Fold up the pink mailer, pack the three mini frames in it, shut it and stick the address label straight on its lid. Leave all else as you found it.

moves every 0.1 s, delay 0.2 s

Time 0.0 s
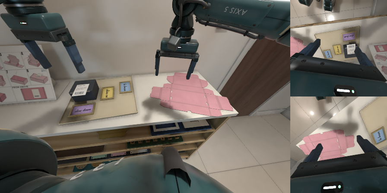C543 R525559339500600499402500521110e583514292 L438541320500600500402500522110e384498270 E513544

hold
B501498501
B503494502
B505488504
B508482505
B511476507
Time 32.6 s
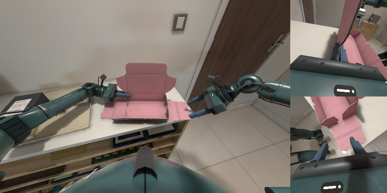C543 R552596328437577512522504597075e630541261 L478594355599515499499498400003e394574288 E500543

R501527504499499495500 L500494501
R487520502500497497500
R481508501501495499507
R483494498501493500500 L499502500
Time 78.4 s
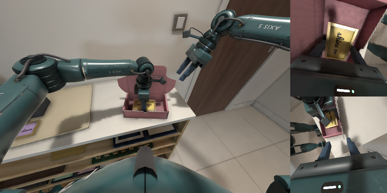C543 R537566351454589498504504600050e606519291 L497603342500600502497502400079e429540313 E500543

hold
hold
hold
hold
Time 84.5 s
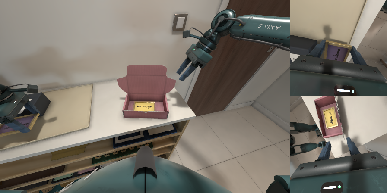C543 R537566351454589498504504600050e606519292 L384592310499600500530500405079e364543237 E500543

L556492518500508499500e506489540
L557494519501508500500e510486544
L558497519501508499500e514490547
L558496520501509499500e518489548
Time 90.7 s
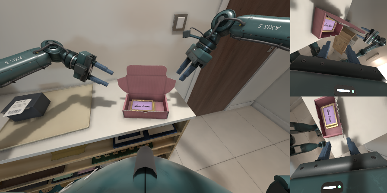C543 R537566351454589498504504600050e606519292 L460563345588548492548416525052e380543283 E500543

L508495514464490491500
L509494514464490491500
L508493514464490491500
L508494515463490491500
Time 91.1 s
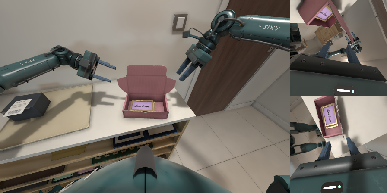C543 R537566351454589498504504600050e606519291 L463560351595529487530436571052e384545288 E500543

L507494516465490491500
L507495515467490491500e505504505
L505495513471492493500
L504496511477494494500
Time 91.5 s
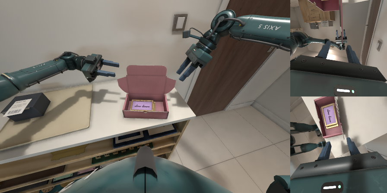C543 R537566351454589498504504600050e606519292 L466557357599509490511478597052e388548292 E500543

L503498507487496496500
hold
hold
hold
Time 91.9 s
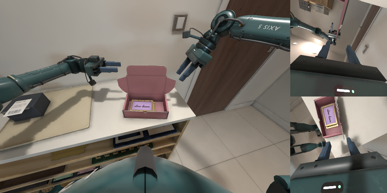C543 R537566351454589498504504600050e606519291 L467556361600500497503505600052e389549293 E500543

R497513507502500500486 L512500497501500500485
R494526512503501500473 L524500495502500500472
R491533511503501500500 L530500495
R489529506502501500478 L527500496502500500476
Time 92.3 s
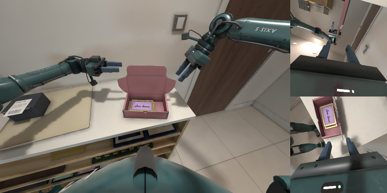C543 R537570353454589499504503600043e606520292 L471556361600500497503504600045e389549293 E500543

R490522502 L522499496
R493515501500500500480 L516499498500500500478
R496508500 L508500500
L503500500
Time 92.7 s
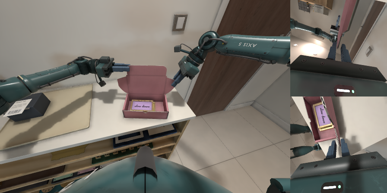C543 R533580355454589502505501600012e604524295 L481556359600500497503502600012e392550295 E500543

hold
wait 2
L501500500502500500500
L501501496513500500500
L500502492526499499500
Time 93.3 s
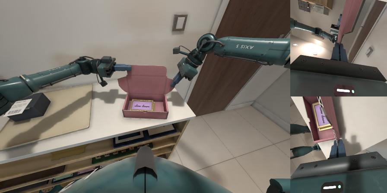C543 R532581355455589501505501600002e604525296 L482556359600500496504503600002e392550296 E500543

L500504487540499498500
L500507484550500498500e490512489
L500511484556500498500
L500515486558500497500
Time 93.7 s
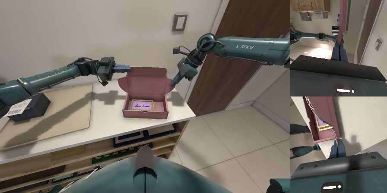C543 R532582355455589502505501600002e604525296 L482556356600500497503470595002e390553293 E500543

L500518490560500497500
L500521493559500498500
L500522497559500498500
L501522501558500498500
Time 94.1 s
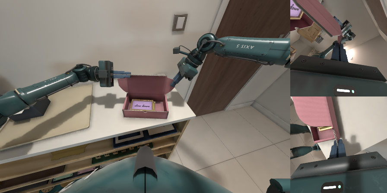C543 R532581356455589502505500600002e604525296 L482561350600500497501410543002e387560289 E500543

L501522505558500498500e510521500
L501521509555500498500e512519502
Re498495500 L501518510550500498500
L501515511542500499500
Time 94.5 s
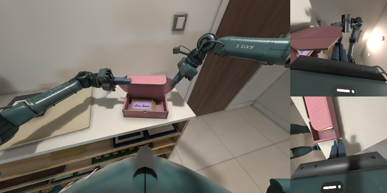C543 R532581356455589502505500600002e604525296 L482569350600499496498408462002e390570287 E500543

L501510507525499500500
L501505502506499501500
L501499496480500502500
L500493491459500503500
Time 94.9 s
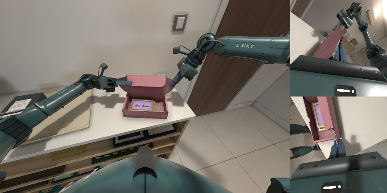C543 R532581355455589502505500600002e603523296 L482573353600499496496444417002e394576288 E500543

L500488490447500503500
L500485491443500503500
L501484495445500503500
L501485498450500503512e493477503
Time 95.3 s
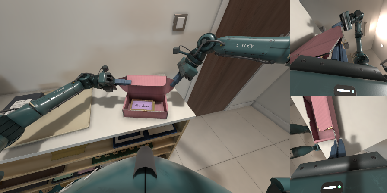C543 R532581356455589502505501600002e603523296 L482570350600500496498412452002e391571287 E500543

L501491500468500502500
hold
R500501500500500500500 L499499500498500500500
L496500500500500500512
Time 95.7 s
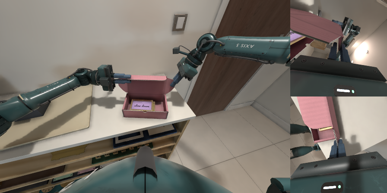C543 R532581355455589502505501600002e603523296 L482565349600500496501401516014e387564288 E500543

L481500501
L465500502502500501508
L467499503513504506500
L479498504527508513505
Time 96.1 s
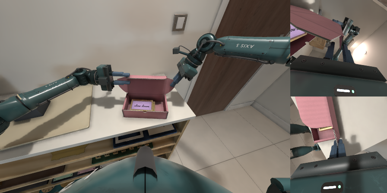C543 R532581355455589502505501600002e603523296 L479564349600500496501402518026e386563286 E500543

L486497506537511518500
L485496507542512521504
L483496509543513522500
L483497510542514522504
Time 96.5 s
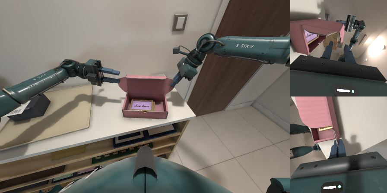C543 R532581355454589502505501600002e603523296 L468563350598519490517403484036e385558287 E500543

L487500510540519522500
L492504509536525523504e514478516
L497507510532529525500e520476520
L499509511530530526500
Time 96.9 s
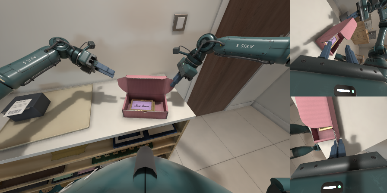C543 R532581355454589502505501600002e603523296 L462563354584554493533439428044e387549291 E500543

L499508511527528524500
L498506509523524521500
L499504505513514513500
L500502502505505505503
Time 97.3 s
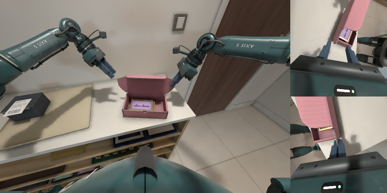C543 R532581355454589502505501600002e603523296 L461565358556583494509487401048e395540298 E500543

hold
hold
hold
hold
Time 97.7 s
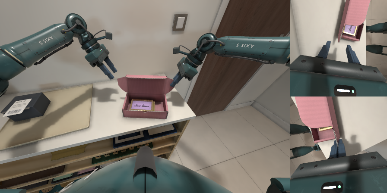C543 R532581355454589502505501600002e603523296 L460567359545589499497500400051e397538300 E500543

L506511500500500499486
L512522500501500499472
L515527500
L514524500501499500475
L511519499
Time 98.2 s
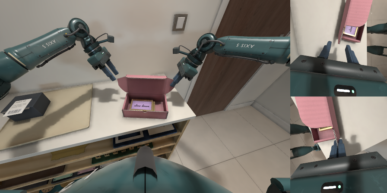C543 R532581355454589502505501600002e603523296 L462571359546589499498500400041e397540300 E500543

L508514499
L504508500
hold
hold
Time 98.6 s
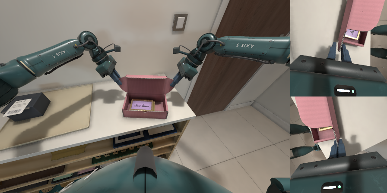C543 R532581355454589502505501600002e603523296 L467579359545589500499501400016e398544300 E500543

L500500500500500500484
hold
hold
hold
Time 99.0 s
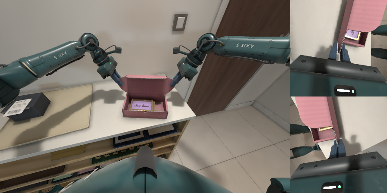C543 R532581355454589502505501600002e603523296 L467580359546589500499501400008e398544301 E500543

hold
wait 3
R500501499500503500500 L500499500500497500500
R500501498500508500500 L500499499500493500500
R500501496500515500500 L500499496501486500500
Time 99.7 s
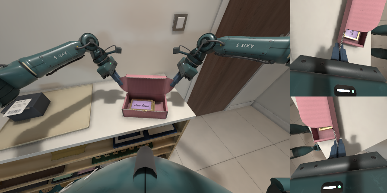C543 R532581355454589502505501600002e603523296 L467580359546589500499501400003e398544301 E500543

R500501494500521500500 L500500494501479500500
R499501494500526500500 L501500494500474499500
R498501494499530500500 L502500494500471499500
R497501496499532500500 L504499496500470499500
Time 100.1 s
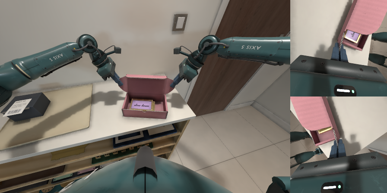C543 R532581354455589511524500597002e606521293 L468580358544589509517501402003e395544298 E500543

R497501497500532500500 L505499498500470499500e495491496
R496501500500531500500e490481499 L506499500500470499500
R495501502500531501500e487486504 L506499501501470499500
R494501503501531501500e486491507 L507500502502470498500
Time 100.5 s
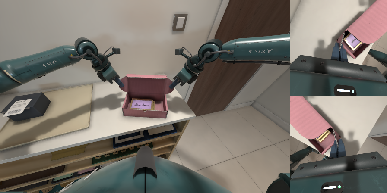C543 R531582352464589529563500578002e606514289 L469580356537589526556501417003e391542295 E500543

R493502502504531501500e485495510 L508501503505470498500
R493504500509532501500e485504514 L509502501509470496500
R492506499514531503500 L509504499514470495500
R492508499518530505500 L509507498518471493500
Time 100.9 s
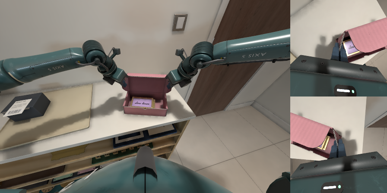C543 R528582352479587544590499543002e601509291 L472581356523587543586503449003e394539297 E500543

R492510499521528506500 L509509498520473491500
R492511501522523506500 L508509499521478490500
R494511503522517506500 L506509501520484491500
R496512503521509504500 L505510502520492493500e509517504
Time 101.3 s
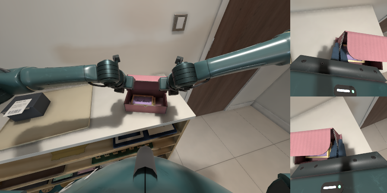C543 R525584352500572569600499501002e591512299 L475583356505572569599503489003e400542301 E500543

R498512502520504501500 L505510501519498495500e508501504
R498510502516501500500 L507509499516501497500e516465510
R498508502512500500500 L508507499511502498500e534437514
R498507501510498500500 L505505501509502499500e546428511
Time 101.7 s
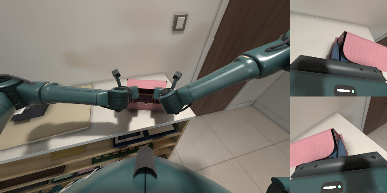C543 R524588353510548587599508485002e581520307 L476588357498548588600494505003e404548304 E500543

R497506501508498499500 L503504501507503499500e545444505
R496505501505498499500 L501503501505503500500e535465502
R496503501503498499500 Le520481500
hold
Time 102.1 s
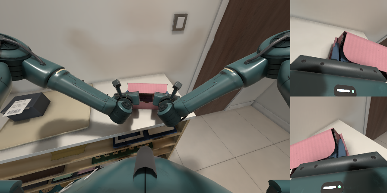C543 R524591353511534593598510485002e577525310 L476590357498534594600492505003e420524309 E500543

hold
hold
R497501500500498500511
hold
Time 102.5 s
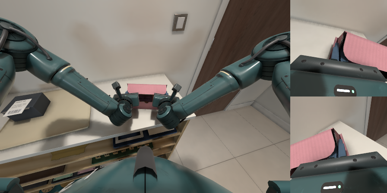C543 R524591353510532594598510486002e576526310 L476590357498531595600492505003e426520309 E500543

R498501500
hold
R500500499
R497498491499501499500
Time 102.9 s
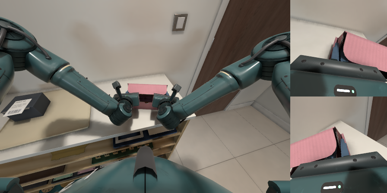C543 R523591353509531594599510487014e576526310 L477590357499532595600492504003e426520309 E500543

R494494480499502498500e488496502
R492490470e487495502
R495487466e492495501
R503486471496499500500e505490496
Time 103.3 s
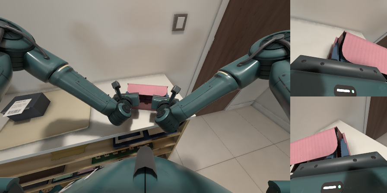C543 R522590348511532594599508485014e574526311 L477590357501532595600490502003e425519308 E500543

R511484480491499500506
R517482487485496498500
R517481491482492495511
R514481496480486492500
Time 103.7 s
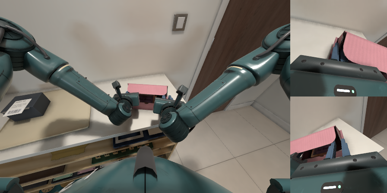C543 R524584337510540591599507486020e576521309 L477590357500532595600492503003e425519308 E500543

R509482500479481490509
R503483502479477489500e538477460
R499484503480474488509e525480466
R497485503481472487500
